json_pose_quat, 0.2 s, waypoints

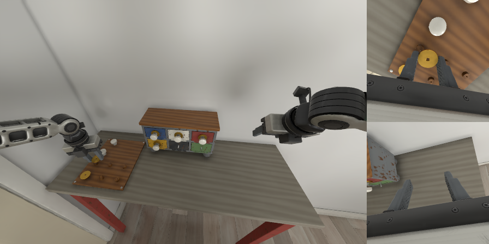R 472 -216 236, 56 2 -83, 5 -100 0, 62. L 397 454 56, 8 0 -100, 37 -93 3, 36. Base. Camera 125 14 526, 78 12 -62, 16 -99 0
{"right": {"position": [0.472, -0.216, 0.236], "rotation": [0.005, -0.955, -0.022, -0.296], "gripper": 0.062}, "left": {"position": [0.397, 0.454, 0.056], "rotation": [0.005, 0.981, 0.190, 0.040], "gripper": 0.036}, "base": [0.000, 0.000, 0.000]}

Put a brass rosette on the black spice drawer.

{"left": {"position": [0.403, 0.404, 0.068], "rotation": [0.019, 0.972, 0.188, 0.140], "gripper": 0.028}}
